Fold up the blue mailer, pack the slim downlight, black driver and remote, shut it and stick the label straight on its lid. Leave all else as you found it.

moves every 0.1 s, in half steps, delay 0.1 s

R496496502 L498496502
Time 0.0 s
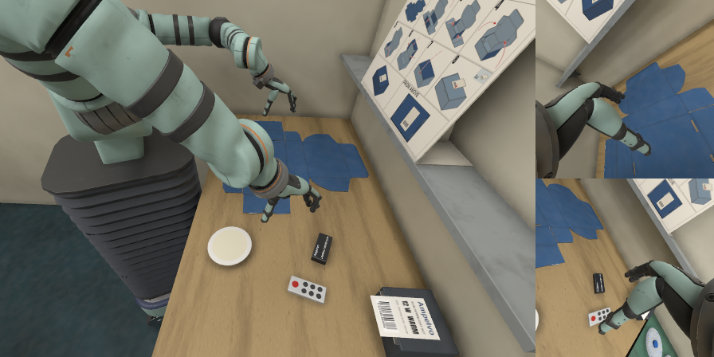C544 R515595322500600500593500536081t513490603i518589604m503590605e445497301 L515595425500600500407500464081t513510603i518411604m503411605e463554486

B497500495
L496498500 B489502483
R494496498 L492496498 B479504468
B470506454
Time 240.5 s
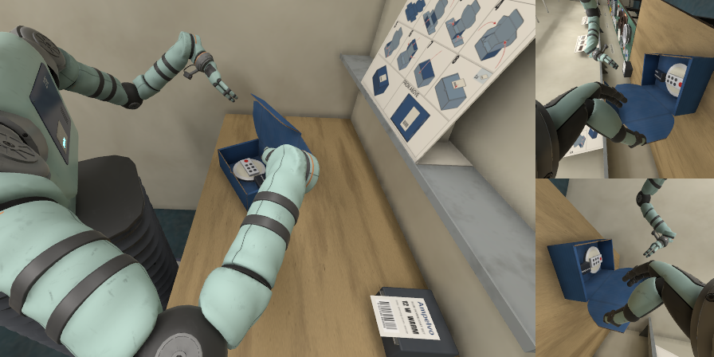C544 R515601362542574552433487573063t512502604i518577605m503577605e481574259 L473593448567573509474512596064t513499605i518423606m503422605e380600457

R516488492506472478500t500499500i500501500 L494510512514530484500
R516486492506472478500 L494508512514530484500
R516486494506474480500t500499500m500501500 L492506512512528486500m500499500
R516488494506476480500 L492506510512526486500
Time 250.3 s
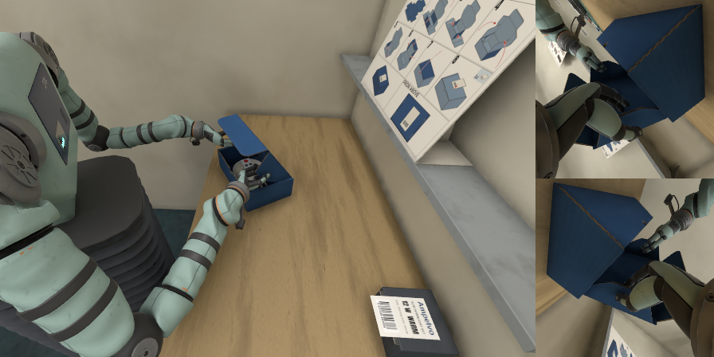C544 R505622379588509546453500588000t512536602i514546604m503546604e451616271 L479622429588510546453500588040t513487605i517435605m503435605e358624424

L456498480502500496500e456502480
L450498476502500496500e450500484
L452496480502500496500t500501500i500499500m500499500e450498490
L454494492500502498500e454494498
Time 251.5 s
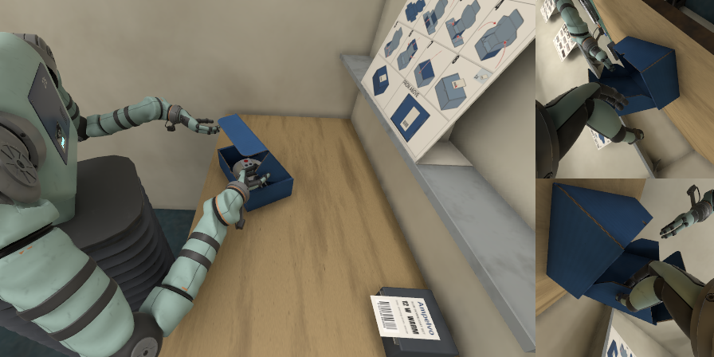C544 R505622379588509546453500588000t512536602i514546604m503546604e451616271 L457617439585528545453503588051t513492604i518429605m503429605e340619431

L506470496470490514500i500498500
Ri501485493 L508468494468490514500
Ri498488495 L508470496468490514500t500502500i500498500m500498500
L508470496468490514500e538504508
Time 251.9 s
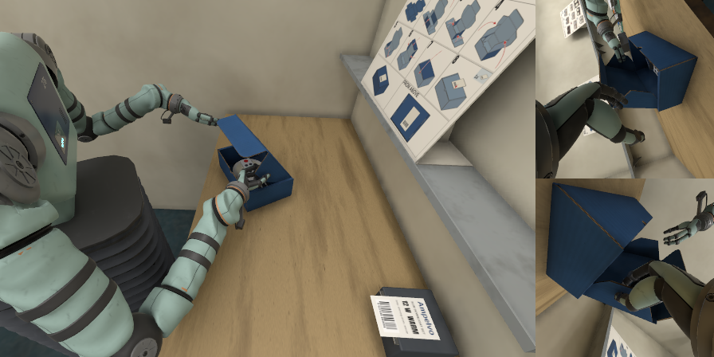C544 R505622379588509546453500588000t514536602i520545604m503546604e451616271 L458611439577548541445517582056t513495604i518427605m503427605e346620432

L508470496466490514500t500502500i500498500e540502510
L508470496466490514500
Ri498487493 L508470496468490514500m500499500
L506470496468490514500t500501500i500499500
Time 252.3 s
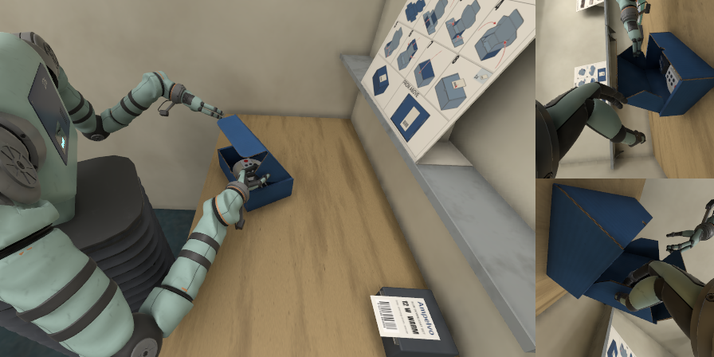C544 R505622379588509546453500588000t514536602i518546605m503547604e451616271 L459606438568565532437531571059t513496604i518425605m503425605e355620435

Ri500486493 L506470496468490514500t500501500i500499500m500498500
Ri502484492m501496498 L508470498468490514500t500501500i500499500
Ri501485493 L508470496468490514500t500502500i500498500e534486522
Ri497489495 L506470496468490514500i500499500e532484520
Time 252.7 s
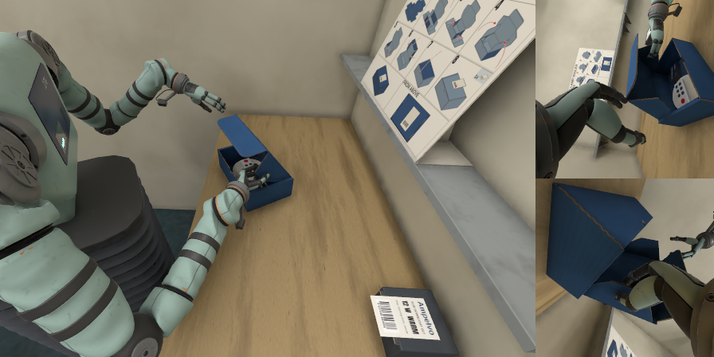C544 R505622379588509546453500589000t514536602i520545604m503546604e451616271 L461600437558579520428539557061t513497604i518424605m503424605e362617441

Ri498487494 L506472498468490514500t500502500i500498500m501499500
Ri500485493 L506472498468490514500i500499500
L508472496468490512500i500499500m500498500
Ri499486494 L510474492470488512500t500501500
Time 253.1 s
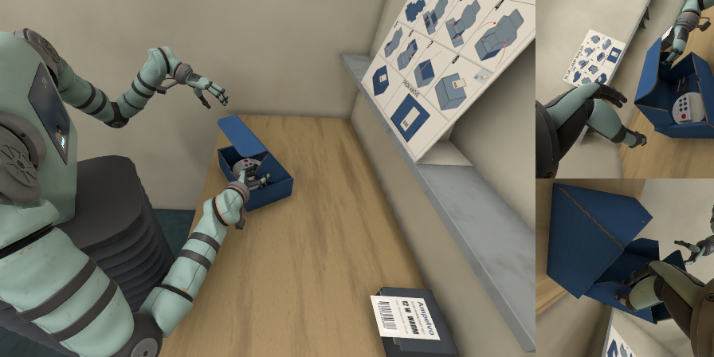C544 R505622379588509546453500589000t514536602i518546604m503547604e451616271 L462595436548588503419542541064t513499605i518422605m504423605e369613446

Ri494491496 L516478484474486514500i500499500
Ri493493497 L532486462482478514500e552492498
Rt502521490i494491496 L546494442492472514500t500501500i500499500m500499500e572498480
Ri497486493m500495498 L554496430498468514500e584494468
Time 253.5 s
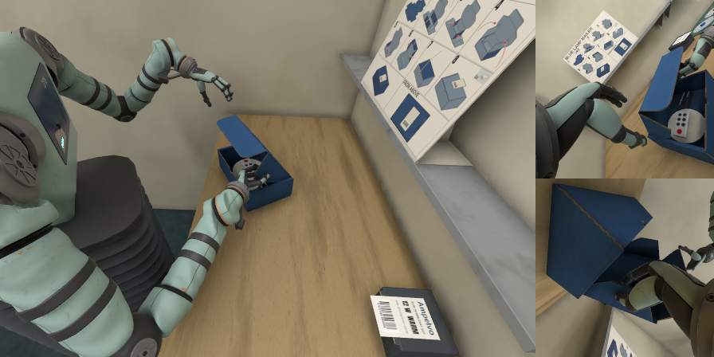C544 R505622379588509546454500589000t514536602i519546604m503546604e451616271 L467591431538592491411539522066t513500605i518421605m503421605e377609449

Ri499484493 L556496424502466514500i500499500e592490458
Ri501483492 L554498424502466512500e594488446
R498498500t506520490i503482492 L554498426502468512500e592488436
L552502430500470514500e584480438
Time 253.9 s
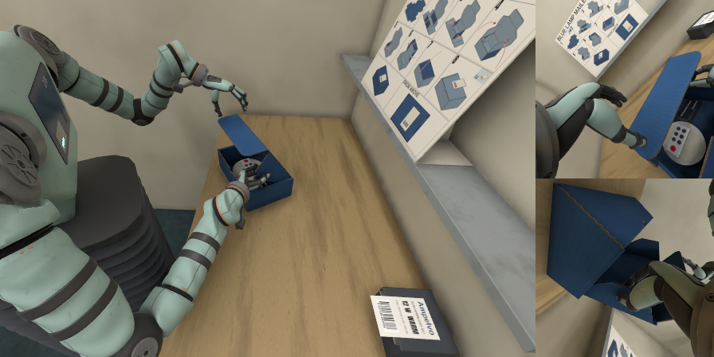C544 R505622379588510546453500589000t512536602i514546604m503547604e451616271 L479591415529596499404529498068t513501604i518421605m503421605e397607440

L546508440500472514500t500499500e566468460
Ri501484492 L528522464500482510500i500501500m500501500e534472494
L510534486496492508500i500501500m500501500e508484516
L502534502490496510500t500495500i500503500m500502500e498496514
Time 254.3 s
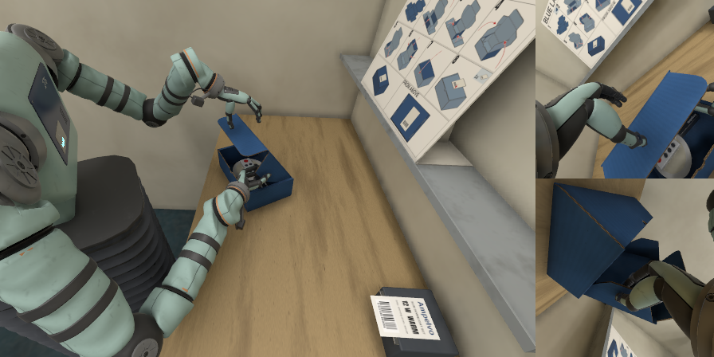C544 R505622379588509546453500588000t513536602i516545605m503546604e451616271 L489594403519598504404520479067t513500604i518421605m503421605e411602431

L502528508484496510500t500499500i500501500m501500500
L502524508480494512500m500501500
L502520506480492512500
L502520506480492510500
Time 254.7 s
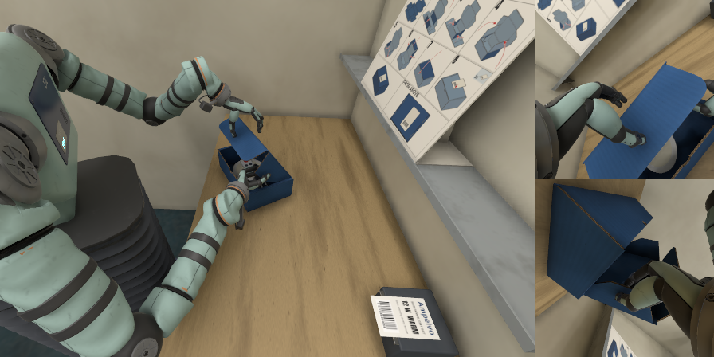C544 R505622379588510546453500589000t513536602i516545604m503546604e451616271 L489601403510599494404508473064t513498604i518422605m504422605e410602432

L502520508480494510500t500499500i500501500
L502522508480494512500t500499500m500501500e498496510
L502520508482492510500e498494512
L502510506490496506500
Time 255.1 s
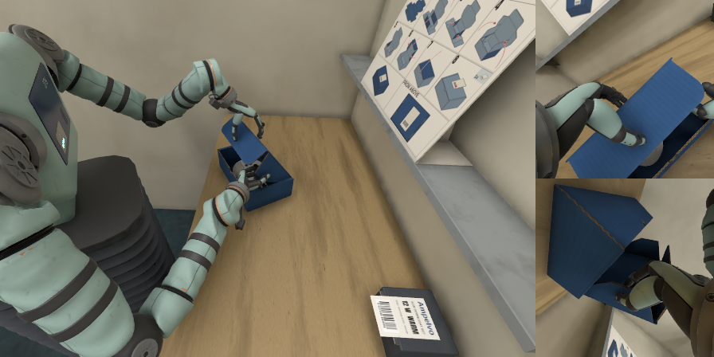C544 R505622379588510546453500589000t513536602i516545604m503546604e451616271 L490606404502598479406495468064t513499604i518423605m503423605e410602432

hold
L498500500
hold
Rt504516493i500488495m500497499 Lt499498500
Rt501506498i500496499m500499500
Rt500499500i500501500m500501500 Li500501500
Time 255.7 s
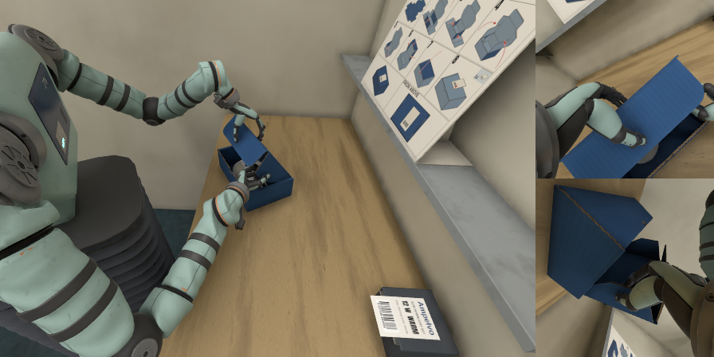C544 R505622379588510546453500589000t513535603i515545605m503546604e451616271 L491608405500597474406491466064t513499604i518423605m503423605e410602433

Rt500499500i501501500m500501500
Rt500499500i500502500m500502500 Lm500501500
Rt501499500i500502500m500503500 Lt499497500
Rt501494500i500506500m500506500
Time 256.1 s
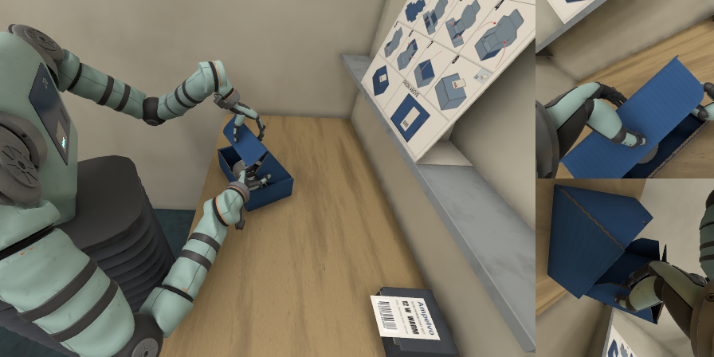C544 R505622379588510546454500589003t512532603i516547605m503548604e451616271 L491608405500597474406491466064t513499604i518423605m503423605e410602433

Rt500486500i501512500m500512500
Rt500479500i501516500m500513500 Lt499497501m500501501
Rt500485501m500512501
Rt500493501
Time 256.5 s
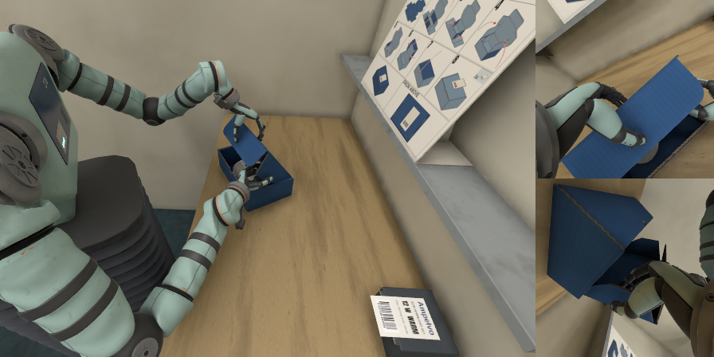C544 R505622379588510546454500589031t513517604i517561605m503560604e451616271 L491608405500597474406491466064t513499604i518423605m503423605e410602433

Ri501503501 Lt498497500m500502500
Lt499499500i500502500m500501500
Lt500495500i500504500
Lt500493501i500505501m500502500
Lt500494500
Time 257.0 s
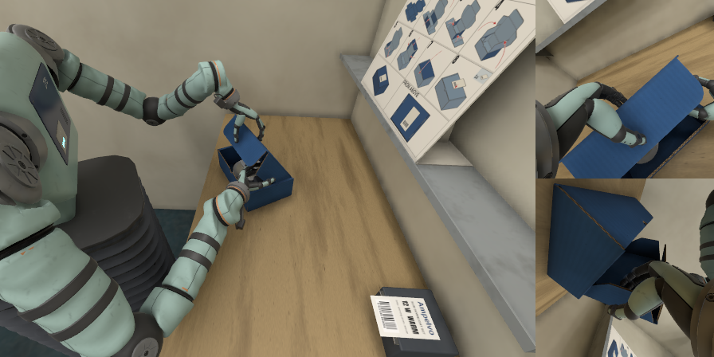C544 R505622379588510546454500589040t513513604i518566606m503565605e451616271 L491608405500597474406491466063t513498605i518424605m503423606e410602433

Lt500496500i500503500
Li500504500
R490498494 Lt500496500m500503500
R472498484502500498500 L496498498500500498500t500498500i500503500m500501500
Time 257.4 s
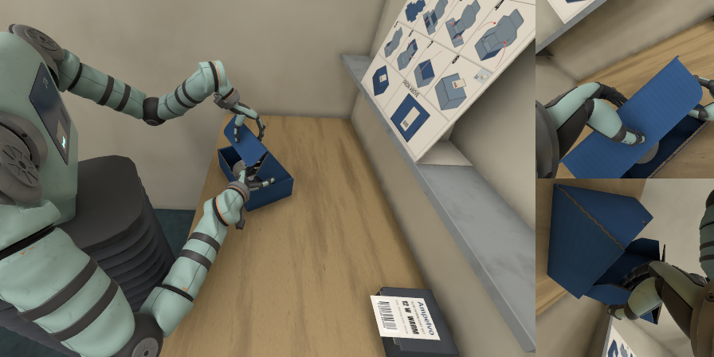C544 R505622379588510546454500589040t513513604i518566606m503565605e451616271 L491608405500597474406491466060t513497605i518425605m503423605e410602433

R458498476502500496500 L496500498t500499500i500501500
R452498474502500496500 L496500498502500498500t500499500i500499500m500499500
R458498472 L498500498502500496500t499500500m500501500
R468498468 L498500500502502494500m500502500
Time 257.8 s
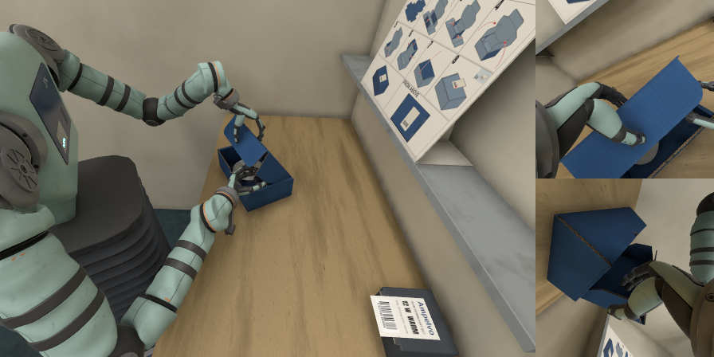C544 R497622375588507546454500589040t513513604i518566606m503565605e442618266 L491608405501597475406492466061t513497605i518424605m503423605e409602433

R486494460498500502500 L498500500504502492500t500494500i500504500
R508488450494500508500 L500502500504502490500t500492500i500505500
R524486444492500514500 L500502500504502488500t500492500
R530486442492500514500 L498502500504502488500t500492500i500505500m500503500
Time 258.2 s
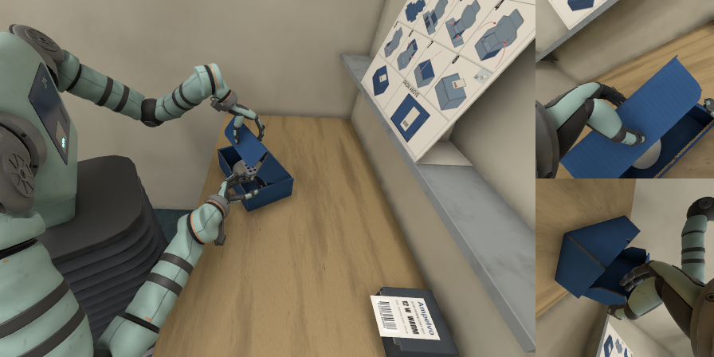C544 R495621365588511546454501589040t513513604i518566606m503565605e440613257 L491608405506597476406498467059t513496604i518426605m503424605e407604433

R528484442494500514500 L498504500504502488500i500505500m500503500
R526486446494502518500 L498504500504502488500t500493500i500506500m500504500
R522486458498504522500 L496504500504502488500i500506500
R514488474502506526500 L496504500506504488500t501494500m500503500
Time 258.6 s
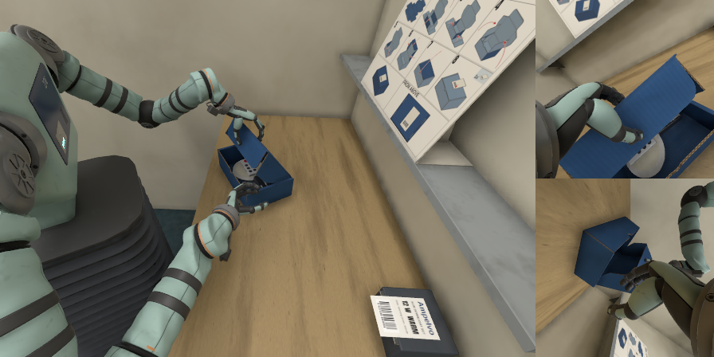C544 R501619352586525545454499589040t513513604i518566606m503565605e448600245 L491609405515597479406507468052t513492605i518428605m503427605e404606434

R506490486504508530500 L496504500506504486500t501494500i500506500m500503500
R504490492506510532500 L494508498504502484500t500494500
R504490492506510532500 L490514496504502482500t500494500i499506500m500503500
R504492492506510532500 L482520492506502476500t500494500
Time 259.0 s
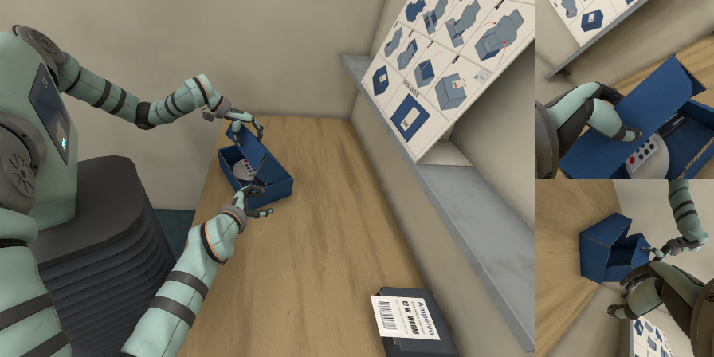C544 R503618348581542541461487591040t513513604i518566606m503565605e452593242 L491611405524595482406518470047t513489605i518431605m504430605e400608435

R506492492506510532500t500501500i500499500m501499500 L478526490508502472500m500502500
R506490492506510534500 L476530490508502470500t501494499
R506492490506510534500 L478532492508504468500t501496500i500504500
R506492490506510532500 L480532492506506468500t501498500i500503500
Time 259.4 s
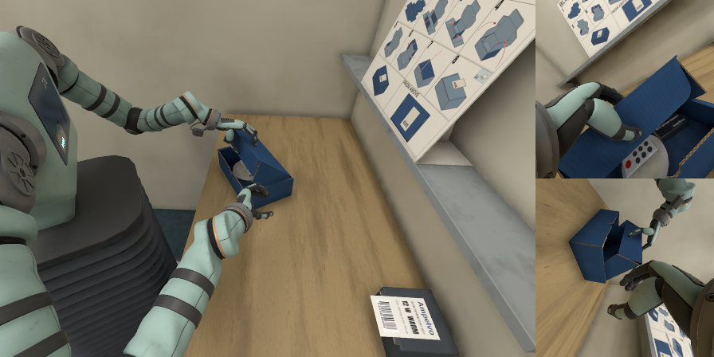C544 R505617346570560538473474593039t513514604i518565606m504565605e455589240 L488616403542590486412538472044t513488605i517432605m503431605e388614436

R506492492506508532500e514478496 L482532494506506472500t501499500i500502500m500501500
R506492492506508534500e516474496 L484530494504506474500t501500500
R506492490506510534500i500499500e516468496 L486530496504506474500i500501500m500500499
R508492490506510532500 L488528496504506476500t500499500
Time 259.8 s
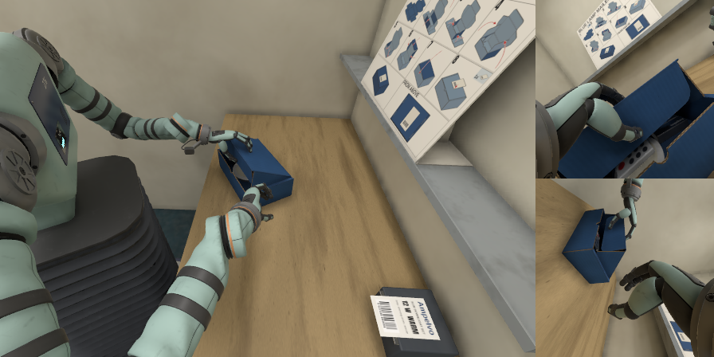C544 R506617343555575537488464592038t513514604i518565606m504565605e458583239 L485622402560579488421557478046t513489605i518432606m503431605e375618435

R506492492506510532500t500501500m500499500 L490522496502506480500t499499500
R506494492506510534500 Lt499498500
R506494490506508532500 Lt499494499i500505499m500502500
R506494490506508532500 Lt499492499i500506499m500503500
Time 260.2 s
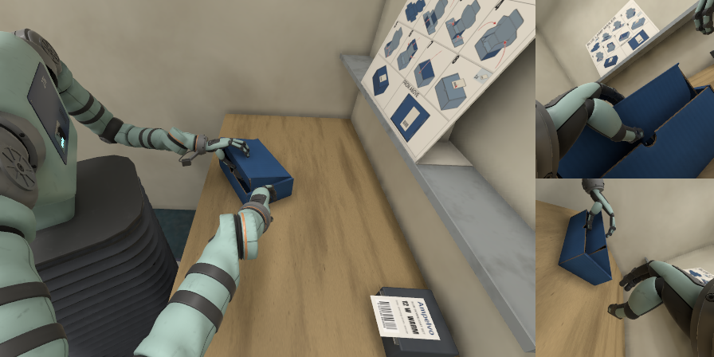C544 R507616341537585537506458591037t513515604i518564606m504564605e462575239 L483627401570570487428567482048t514491605i518431606m503430605e369621432

R506494490506510534500
R506494490506510534500 L498498500t500494500i500504500
R504492492506508526500 Lt500496500i500503500m500501500
Lt500498500i500502500
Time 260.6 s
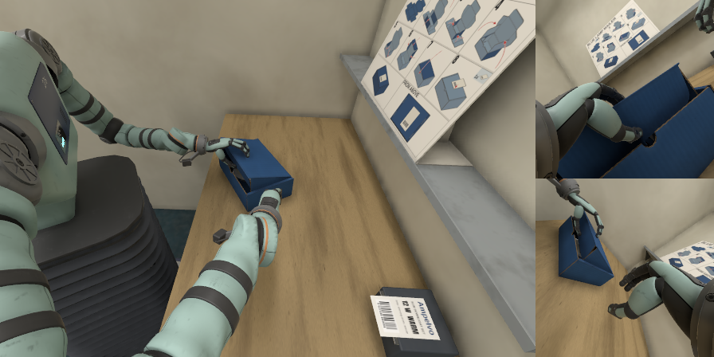C544 R508616339517590539523458588036t513515605i518564606m504564605e466565239 L483627401570570487429568482045t513489604i518432605m503430605e368621431

R498496500
R498498500500500500500 Lt500499500i500502500
Lm500501500
Li500501500
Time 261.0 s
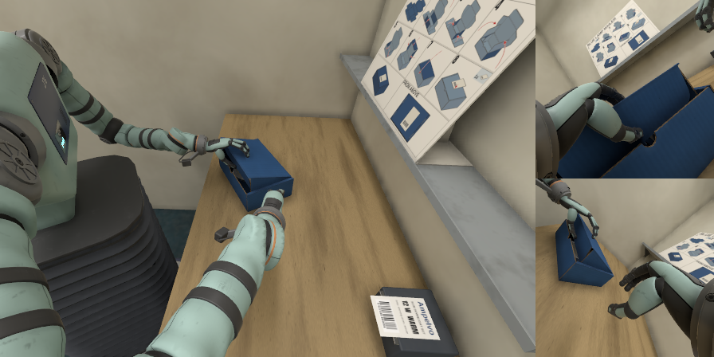C544 R509615338513591540527458587036t513515605i518564606m504564605e466565239 L483627401570570487429568482047t513490605i518431605m503430605e368621431

Lt499497500i500502500
Lt499495500i500503500
R498496502 Li500504500
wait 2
R512500476508512498500t500501500i500499500 L498494500498496514500t500497500i500503500
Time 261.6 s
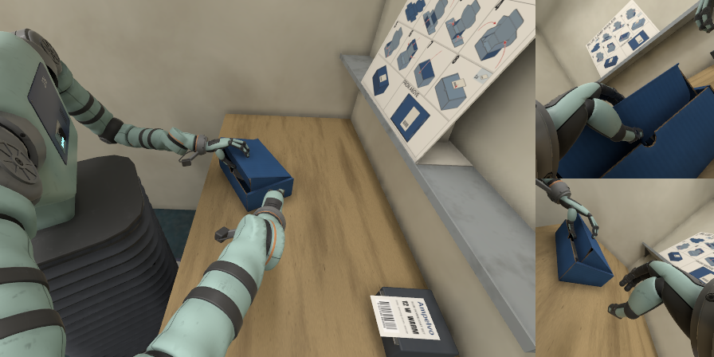C544 R509615339513591540527458587036t513515605i518564606m504564605e466565239 L483627401570570487429567482047t513490605i518431605m503430605e368621431

R528504452518526496500i500498500 L496492498496492528500t500499500i500501500m500501500
R534506444520530496500i500499500m500499500 L494490496496492532500t500501500i500499500m500499500
R536508442520530496500i500499500 L492490496494492532500e538494504
R536508442522530494500 L492492496494492530500t499500500i500499500e536496496
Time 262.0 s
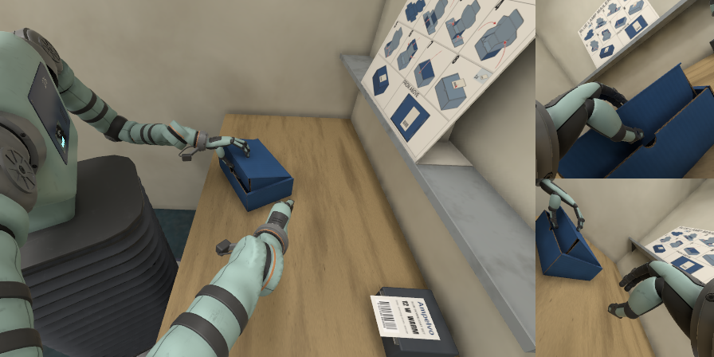C544 R514616330521586547538449577035t513516605i518563606m504563605e459568234 L483626401558581488419554476050t513492605i518430605m503428605e373619433

R536506442522532494500t500501500 L494492496496492526500t499500500i500499500m500501500
R534506442520532494500 L492494496498494516500t500502500i500497500m500499500
R534508442520530494500m500499500 L490498496498498510500t500504500i500496500m500498500
R534506442520532496500 L490500498498498508500t500504500i500496500m500499500
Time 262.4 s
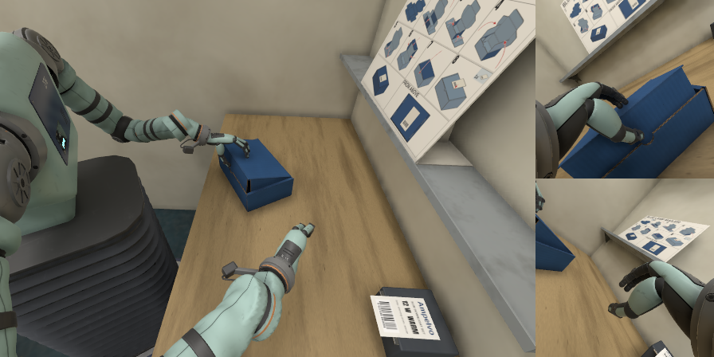C544 R523618318535577554552436557034t513516605i518562606m504563605e443587233 L481625399543590488412538470055t513493605i518427605m503424605e379619431

R534506444520532496500 L492500498498498506500t500504500i500497500m500499500
R534508444520532494500 L492502498498498506500i500498500
R534506444522532494500t500501500i500499500 L492502496m500502500
R534506444522532494500 L492502496498498504500m500504500
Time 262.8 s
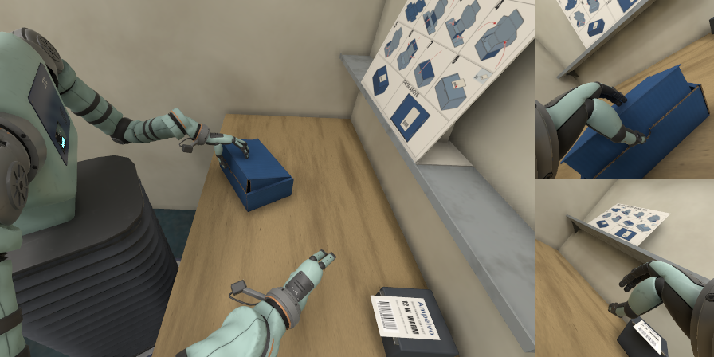C544 R532619305550567555560427533033t513516605i518562606m504562605e431603241 L479625399538592487411533468065t513497605i518421605m504418605e380620430

R534506446520532496500i500498500e484550554 L490504496t500500499m500502500
R536506446520530496500i500499500m500499500e492542554 L490506496t500495500i500505500m500503500
R532506448520528494500e498538558 L490508496500502500500t500494501i500506501m500504501
R518502470512520496500e500524540 L490510498t500495501
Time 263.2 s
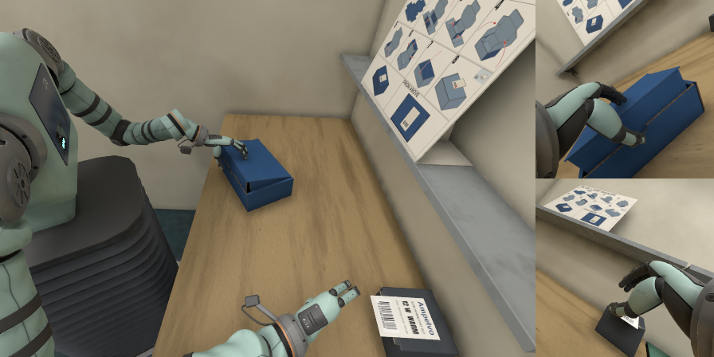C544 R540621292564556552563422506031t513517605i518561606m504562605e427614253 L478627398537592487411531467066t513497604i518421605m503417605e379621428

L490510498t500495500i500506501m500506501
L490510496500502500500t500496499i500505500
L490508496t500496500i500505500m500505500
L492508496t500495500i500505500m500506500
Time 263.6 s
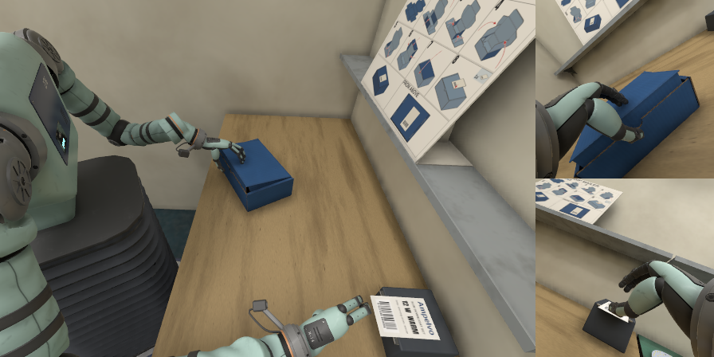C544 R543622288570552549561421497031t513517605i518561606m504561605e427617258 L476629397537592486410531469055t513490605i518427606m504419605e377621429

L492508498t500495500i500505500m500507500
L492510498500502502500t500495499i500505499m500508500
L494510498t500507500i500497500m500508500
L494508498i500496500m500508500
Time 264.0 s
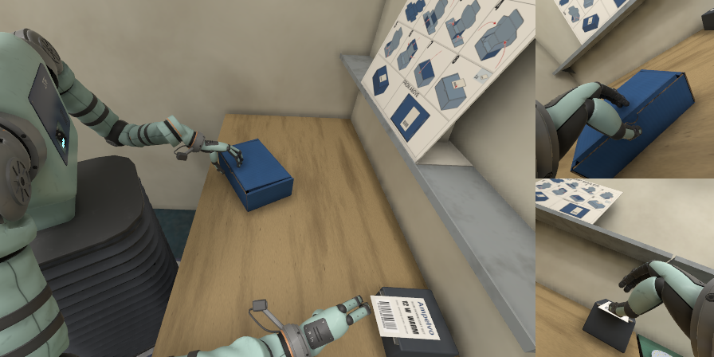C544 R543622288570552549561421497031t513517605i518561606m504561605e427617258 L475631396536592486410531470045t513485605i518433606m504423605e375621429

L492506500m500507500
L494504500
L498496500i500499500m499502500
L498474500t500496500i500502500m500502500
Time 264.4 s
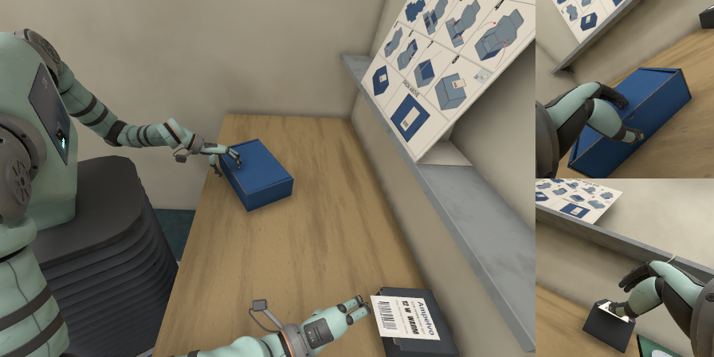C544 R543622288570552549561421497031t513517605i518561606m504561605e427617258 L474633396536592486410531470052t513493605i518429606m504428605e374622429

L500452506500502502500t500491499i500505499m500502499e522492510
L508454524504510506500t501482498i499511499m500504499
L516468542508516510500t500501500i500501500m500502500
R498496502 L524482560510522514500t499500500i500503500m500504500
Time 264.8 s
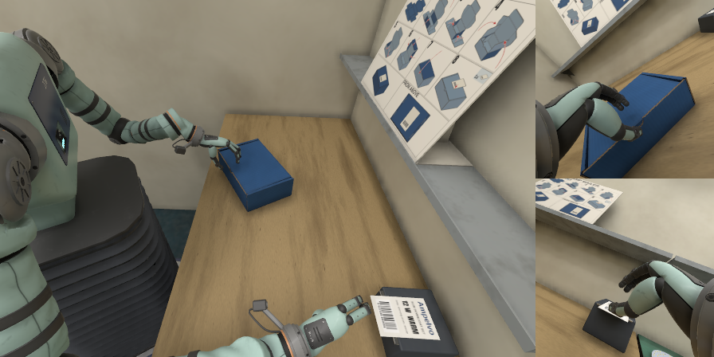C544 R543622288570552549561421497031t513517605i518561606m504561605e427617258 L475626398533593486408529474039t513484604i518434605m504431605e378619432

L528490570512528516500t499499500i500504500m500507500
L528492572512528518500t500496500i500505500m500510500
L528490572512528518500t500496500i500505500m500504500
L528490570512528516500t500496500i500504500m500504500
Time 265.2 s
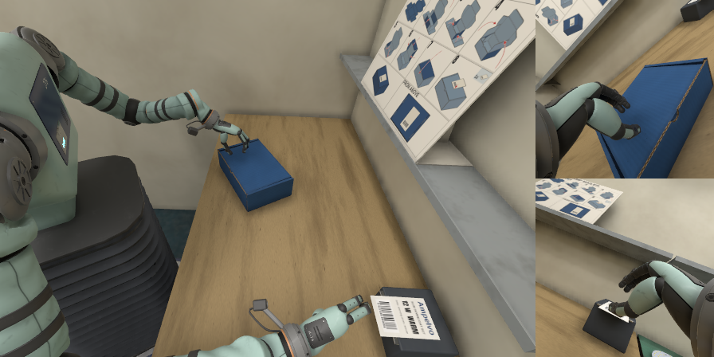C544 R543622288570552549561421497031t513517605i518561606m504561605e427617258 L481624413519598490402519494031t513482604i518439605m504439605e386608447

L528492570512528516500t500496500i500505500m500504500
L526492566512526516500t500496500i500505500
L522492558510522514500t500496500i500505500m500504500
L514492538506516508500t500496500i500505500m500504500
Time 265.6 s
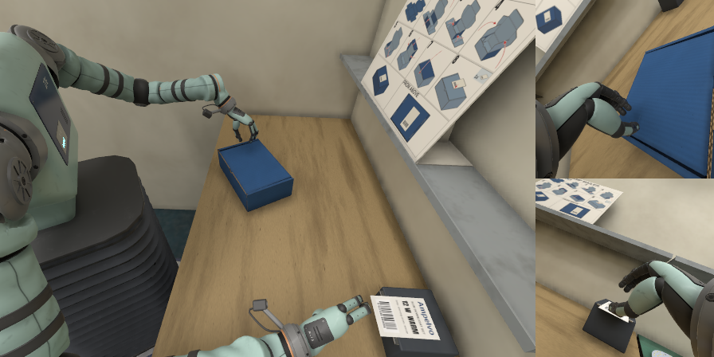C544 R543622288570552549561421497031t513517605i518561606m504561605e427617258 L487623428505600497402505517022t513478604i518444605m504444605e394595456

L506494518504508504500t500496500i500505500m500504500
Lt500496500i500505500m500504500
Lt500496500i500505500m500504500
L498498500t500496500i500505500m500505500
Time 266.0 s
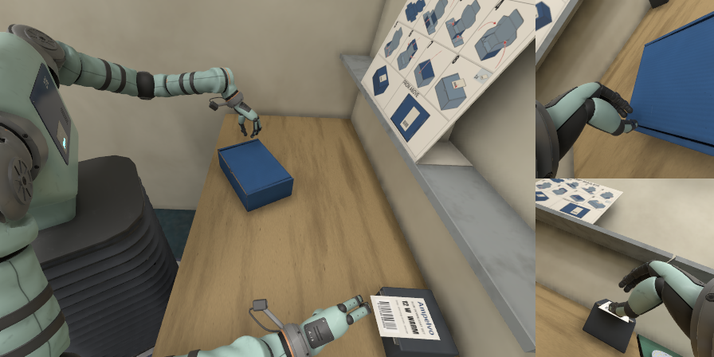C544 R543622288570552549561421497031t513517605i518561606m504561605e427618258 L490623434500600500403500524012t513474604i518450605m504448605e397590457

Lt500495500i500505500m500505500
Lt500495500i500505500m500505500
R498498500t500501500 Lt500495500m500505500
R506514498500500494500 Lt500495500m500504500
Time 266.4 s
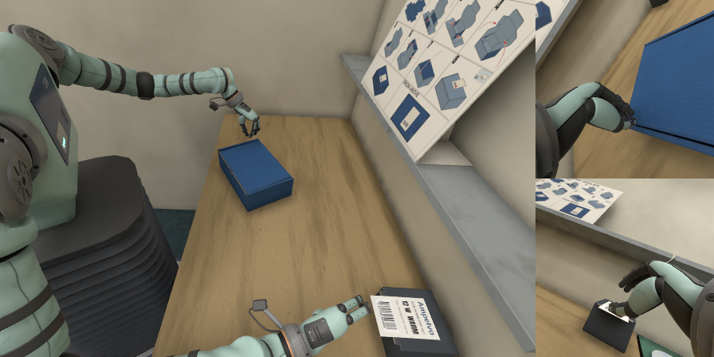C544 R543622288570552549561421497031t513517605i518561606m504561605e427618258 L490623434500600500403500524002t513469605i518456606m504454605e397591457

R518538498500500484500i500498500m500499500 Lt500497499i500504499m500501500
R526548500498500480500t500502500i500497500 Lt501489496i499508497m500503498
R530546502498500482500t499501500 L498498502t502482492i499513494m500506497
R530532500500500488500t500502500i500497499 Lt501491497i499507497m500503499
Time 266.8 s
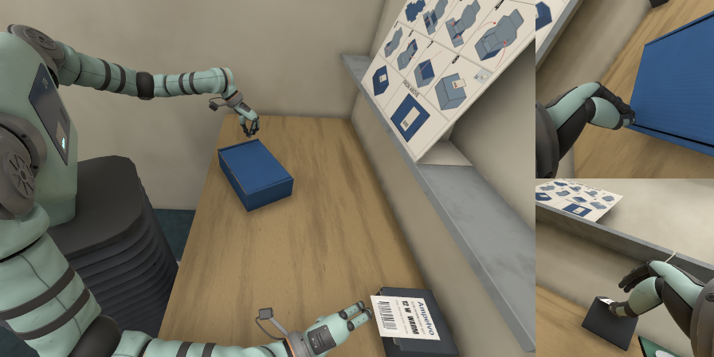C544 R547629287574546549553415498029t513518605i518559606m504560605e432624275 L490623434500600500403500524000t513465604i518458606m504458605e397591457

R530516500500502492500t500508498i500494498m500497499 Lt501497499i500503499m500500501
R528506498t500503500i500498500m500497500 Lt501498499i499502499
R526500498t500504499i500498500m500499500 Lt501498499
R524498498500500500500t500497501i500502501 Lm500500499
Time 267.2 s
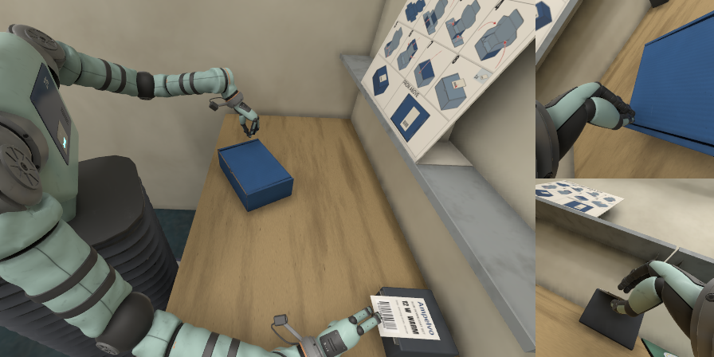C544 R555634287578540549547412497020t513523604i518554605m504558605e442623282 L490623434500600500403500524000t512464604i518458606m503458605e397591457

R522496498t500499500i500499500m499500500 Li500503499
R514496500t500508498i500494498m500497499
R504496500t500502500i500499500m500497500
Rt500504500i500497500m500499500
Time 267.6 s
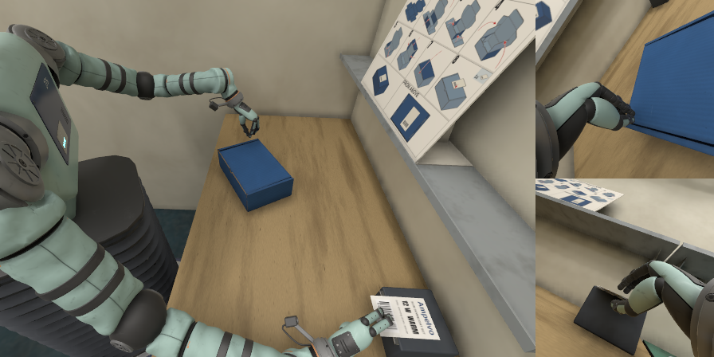C544 R560635287578540549547412497019t513524604i518553605m503557605e448620282 L490623434500600500403500524000t512465604i518457606m503458604e397591457

Rt500496501i500503501m500501501
Rt500501500i500499500m500499500
Rt500498500i500501500m500500501
R498496500t500503500i500496500m500495500
Rm500495500
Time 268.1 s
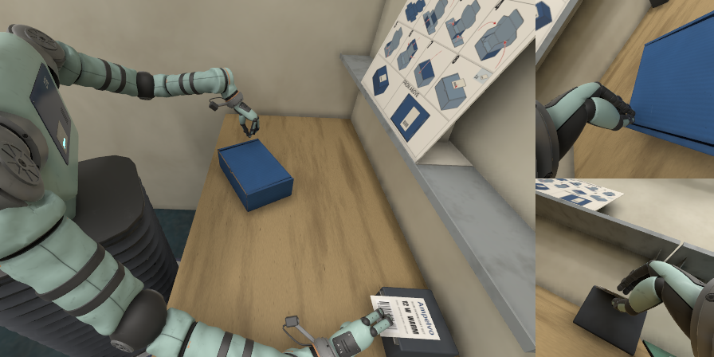C544 R560634287578540549547412497016t513525604i518552605m504556606e448620282 L489623434500600500403500524000t512465604i519458606m503458604e397591457

Ri500496500m500494499
Rt500503501i500495500m500495500
Rt500503500m500495500
Rt500504500i500495500m500495500
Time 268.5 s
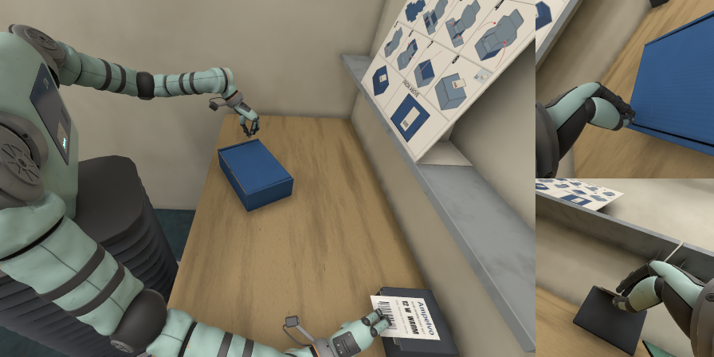C544 R560634287578540549547412497007t513528605i518547605m504549605e448620282 L490623434500600500403500524000t512465604i519458606m503458604e397591457

Rt500505500i500495500m500500499
Rm500501499
Rt499504500i500499500
Rt500502500i500497499m500499500
